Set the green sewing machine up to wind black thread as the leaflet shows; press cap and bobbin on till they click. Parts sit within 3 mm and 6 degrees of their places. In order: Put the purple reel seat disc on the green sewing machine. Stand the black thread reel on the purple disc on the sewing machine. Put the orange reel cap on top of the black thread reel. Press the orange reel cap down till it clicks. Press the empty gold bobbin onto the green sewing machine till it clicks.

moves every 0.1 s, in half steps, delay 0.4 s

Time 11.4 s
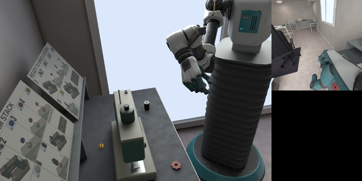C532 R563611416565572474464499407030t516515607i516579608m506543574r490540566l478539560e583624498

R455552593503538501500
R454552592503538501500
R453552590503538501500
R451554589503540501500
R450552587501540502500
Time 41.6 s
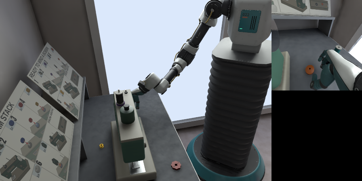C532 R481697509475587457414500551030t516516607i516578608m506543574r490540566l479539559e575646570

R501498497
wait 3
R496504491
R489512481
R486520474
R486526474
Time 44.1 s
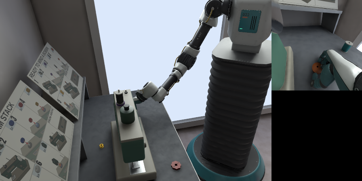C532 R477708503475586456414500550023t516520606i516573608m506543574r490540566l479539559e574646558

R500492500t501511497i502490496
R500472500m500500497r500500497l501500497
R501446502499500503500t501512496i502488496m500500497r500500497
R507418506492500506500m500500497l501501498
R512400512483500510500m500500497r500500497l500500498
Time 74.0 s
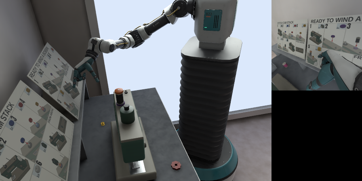C532 R432634483522573435406500467071t515488623i515605624m506544574r490540566l479539559e497615584

R546598534495494498500t501510486i501490485
R529608529t500511491i501491493
R513612523500498500500t499501499i499500500
R498612514509502505500t500508498i501493498m500500498r500500498l500500498
R487610506517504508500t501503500i501496500m500500501r500500501l500500501
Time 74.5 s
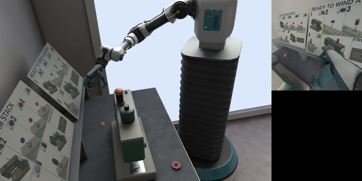C532 R444651491525573436407500464032t517514612i516579611m506544574r490540566l479539559e500614598

R481608498527506510500m500500501r500500501l500500501
R479602492529506511500t500498500i500499500m500500501r500500501
R483584486524504509500t500505498i501493497m500500497r500500498l501501498
R489564485517502508500t500500499i500498499m500500499r500500499l501500500
R495532489509502505500t500500501i499502501m500500501r500500501
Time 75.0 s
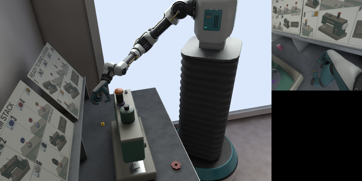C532 R444680496522577441407500464019t517523606i517571607m506544574r490540566l478539559e511629594

R500510496t500498501i499504502r500500501
hold
hold
R505504491
R505514482
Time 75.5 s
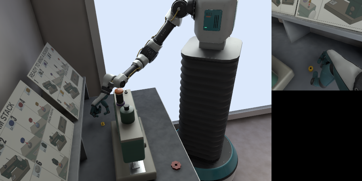C532 R441698493517587453406500466018t517523606i517569607m506544574r490540566l479539559e517638575

R507524477
R507528477
R507532481
R505528487
R503522492
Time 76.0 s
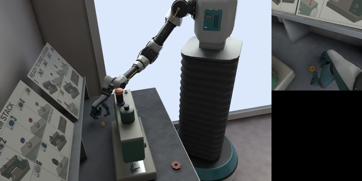C532 R441700491517587453406500467019t517523606i517570608m506544574r490540566l479539560e518639572

R503516497
R504508498
hold
hold
Rt501505500i501495500
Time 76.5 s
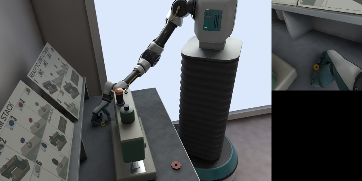C532 R442707487517587453406500466019t517523606i517570608m506544574r490540566l479539560e519640564

hold
Ri500495500
Ri500495500
Rt499502500i500495500
Rt500502500i501495500
Rt500503500i501495500
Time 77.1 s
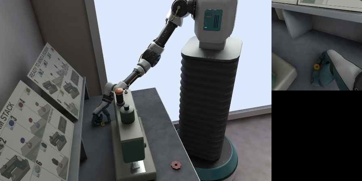C532 R442708487516587453406500467014t518526606i518567608m506544574r490540566l479539560e519640562

Rt499501499i500499499
Rt500504498i501496497m500500498r500500498l500500498
Rt500508497i501493496m500500497r500500497l500500497
R503494501i501492496m500500497r500500497
R503474501t500509497i501490496m500500497r500500497l501500497
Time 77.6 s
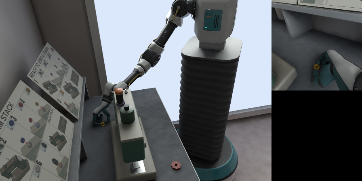C532 R442708487516587453406500467008t518529606i518561608m506544574r490540566l479539560e519640562

R503450501497500499500t500507497i502491497m500500497r500500497
R502420499492500497500t500504498i501494498m500500497r500500497l501501498
R504400500484498494500t500503498i501495498m500500497r500500497l500500498
R506390499479498492500i501494497m500500497l500500498
R510388498476498491500t499505497m500500497r500501497l500500498
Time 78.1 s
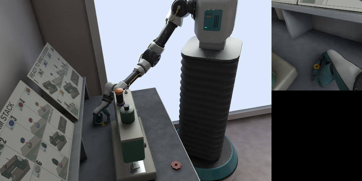C532 R442707488517587453406500467007t518531607i518561608m506544571r490540563l479539556e520640563

R515386493481498491500i501493496m500500497
R518386492487496495500t499506497i501492496l500501499
R522386490t500507496i502491495m500501498r499501499
R526388490497498499500t500508496i502490495l500501499
R533388489r499501499l500501499
